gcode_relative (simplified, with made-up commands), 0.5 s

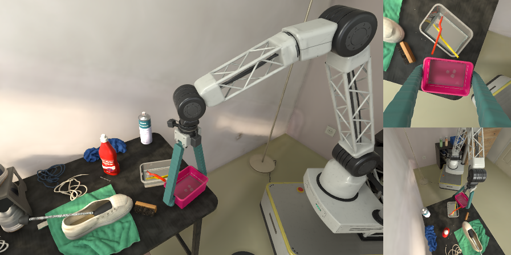R 892 175 52, 0 0 -100, -73 -69 0, 162. Camera 917 806 838, -5 -80 -60, -100 3 3

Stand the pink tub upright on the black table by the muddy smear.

G91 G1 X0.5 Y0.3 Z-14.5 A0.0 B0.0 C0.0 S185.6
